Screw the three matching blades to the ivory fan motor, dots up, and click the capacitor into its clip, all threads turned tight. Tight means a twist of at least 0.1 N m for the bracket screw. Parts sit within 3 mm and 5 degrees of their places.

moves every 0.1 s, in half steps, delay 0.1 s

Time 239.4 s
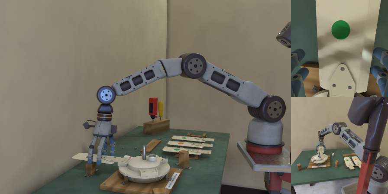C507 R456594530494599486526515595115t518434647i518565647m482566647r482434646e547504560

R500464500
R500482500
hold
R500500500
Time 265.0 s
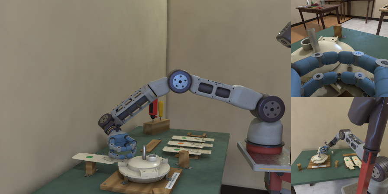C507 R480590525537528411407504462000t518492630i518505630m482510630r482488630e537521582

Rt500456515i500550516m500544516r500458516
R500496500t500461509i500544509m500541510r500462509
R502490500i500526501m500539502r500461504
R508470497502500498500i500509499m500527497r500461500
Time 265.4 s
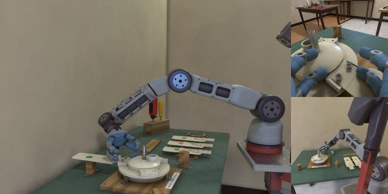C507 R479588526537528411407504463081t518451647i518548648m482545647r482467644e537521582

R512448501505504493500m500506499r500466497
R524430517520512484500i500501500m500494501r500494499
R541432538537520472500m500490501r500509501
R559442556554530459500m500494501r500513502
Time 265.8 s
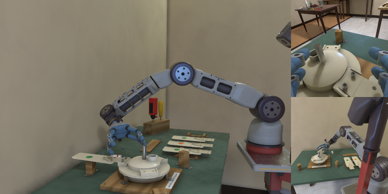C507 R482579527536531412407512466098t518443647i518557647m482564646r482429645e541510582

R572460568565540452500
R581472573569546454500
R583482575570550460500r500502500
R583492575568552464500
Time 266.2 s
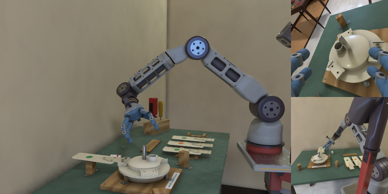C507 R497570541527558423413549506099t518442647i518557647m482558646r482441646e559481586

R583498575565554470500
R583504575562556477500
R583506575558558481500
R581514575553560486500
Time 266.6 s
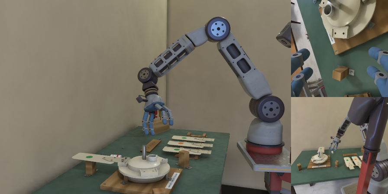C507 R515570557517584448440551562099t518442647i518557647m482558647r482442646e581462586

R581520573549558492500
R581526571544558495500
R579530569540558497500
R577538570536556500500
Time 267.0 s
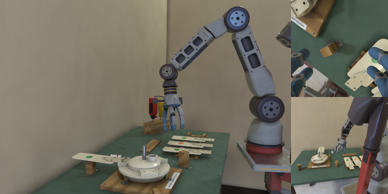C507 R533574574506597475479526594099t518442647i518557647m482558647r482443646e601452586

R574546566530554500500
R561556557522546501500
R548560545518536500500
R529552527512522501500
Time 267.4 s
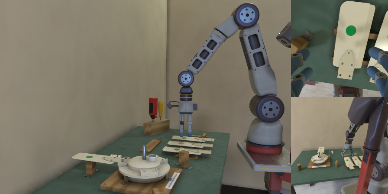C507 R548584588500600495518505598099t518442647i518557647m482558647r482443646e609449586

R514538513506510499500
R505522505
R500508502500500500500
hold
